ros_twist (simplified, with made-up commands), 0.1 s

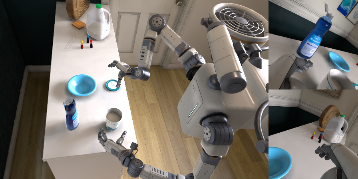R 434 -280 167, 42 -10 -90, 35 -90 27, 96, tips 15 -19 119, 21 113 120, 4 113 121, -13 113 118, -27 106 101. L 425 36 94, -5 -93 -36, -100 6 0, 96, tips 15 12 123, 21 -106 124, 4 -106 125, -13 -107 122, -28 -104 102. Camera 491 500 1013, -16 -62 -77, -99 5 16

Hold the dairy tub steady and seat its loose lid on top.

right_twist: {linear: {x: -0.014, y: -0.070, z: -0.189}, angular: {x: -0.22, y: 0.59, z: 0.15}}
right_gripper: {position: 0.096}
right_thumb: {thumb_x: 0.000, thumb_y: 0.000, thumb_z: 0.000}
right_index: {index_x: 0.000, index_y: 0.000, index_z: 0.000}
right_middle: {middle_x: 0.000, middle_y: 0.000, middle_z: 0.000}
right_ring: {ring_x: 0.000, ring_y: 0.000, ring_z: 0.000}
right_little: {little_x: 0.000, little_y: 0.000, little_z: 0.000}
left_twist: {linear: {x: -0.001, y: -0.004, z: -0.003}, angular: {x: 0.00, y: 0.00, z: 0.00}}
left_gripper: {position: 0.096}
left_thumb: {thumb_x: 0.000, thumb_y: 0.000, thumb_z: 0.000}
left_index: {index_x: 0.000, index_y: 0.000, index_z: 0.000}
left_middle: {middle_x: 0.000, middle_y: 0.000, middle_z: 0.000}
left_ring: {ring_x: 0.000, ring_y: 0.000, ring_z: 0.000}
left_little: {little_x: 0.000, little_y: 0.000, little_z: 0.000}
